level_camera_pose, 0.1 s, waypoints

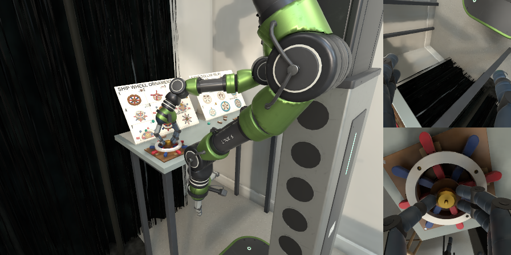R -118 379 856, 0 100 0, 89 0 46, 27, tips 0 -23 145, 12 21 146, -12 21 146. L 36 487 631, 22 72 66, -41 68 -61, 126, tips 0 75 145, 12 -74 147, -12 -74 147. Base. Camera 1225, -1 35 94, 100 4 0
R470595464500600500589500546027t500500500i500500500m500500500 L509622408522572566459568439126t500500500i500500500m500500500 B500500500

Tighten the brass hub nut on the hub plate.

R470595464500600500511500599029t500500501i500502500m500501500
